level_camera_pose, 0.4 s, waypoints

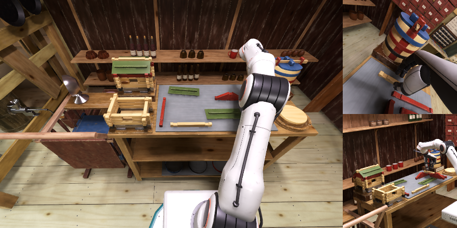R 518 559 709, 1 100 0, 100 -1 2, 26, tips 21 43 177, 34 90 178, 9 91 178, -14 57 93, -30 55 85. Base. Camera 634, 0 74 67, 100 0 0
R629640427501600500600499502026t500500500i500500500m500500500r500500500l500500500 B500500500

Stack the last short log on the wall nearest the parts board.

R629646427500600500600500502027t500499500
